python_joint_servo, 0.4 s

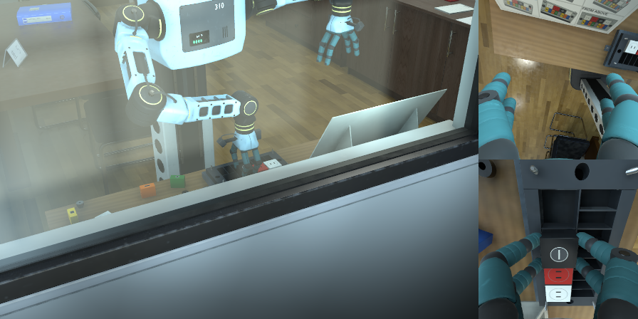R joints 57 24 -97 105 -125 79 97, 326 -23 58, 0 1 -100, -99 17 1, 38, tips 19 -26 130, 19 28 131, -19 28 131, -19 -26 130. L joints 117 98 -103 133 -83 103 -54, 322 361 337, 0 0 -100, 0 -100 0, 112, tips 19 66 131, 19 -66 131, -19 -66 131, -19 66 131. Torso joints 788. Base. Camera 1538 -896 966, -71 49 -51, 59 81 -3
right.servo_j([0.992, 0.414, -1.700, 1.841, -2.184, 1.379, 1.692])
right.gripper.move(0.038)
right.move_thumb(0.019, -0.026, 0.130)
right.move_index(0.019, 0.028, 0.131)
right.move_middle(-0.019, 0.028, 0.131)
right.move_ring(-0.019, -0.026, 0.130)
left.servo_j([2.050, 1.705, -1.795, 2.314, -1.444, 1.796, -0.941])
left.gripper.move(0.112)
left.move_thumb(0.019, 0.066, 0.131)
left.move_index(0.019, -0.066, 0.131)
left.move_middle(-0.019, -0.066, 0.131)
left.move_ring(-0.019, 0.066, 0.131)
torso.move(0.788)
base.move(0.000, 0.000, 0.000)

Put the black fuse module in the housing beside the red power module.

right.servo_j([0.993, 0.415, -1.699, 1.845, -2.184, 1.382, 1.695])
right.gripper.move(0.049)
right.move_thumb(0.019, -0.033, 0.130)
right.move_index(0.019, 0.035, 0.131)
right.move_middle(-0.019, 0.035, 0.131)
right.move_ring(-0.019, -0.034, 0.131)
left.servo_j([2.051, 1.706, -1.794, 2.315, -1.443, 1.797, -0.941])
